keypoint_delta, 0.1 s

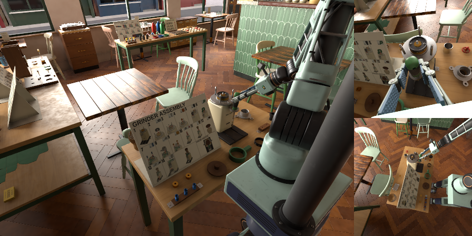R 296 488 882, -61 67 42, 57 0 82, 33. Base. Camera 734, -2 57 82, 100 3 0

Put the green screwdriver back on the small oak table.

R500450501504500507493499491 B500500500
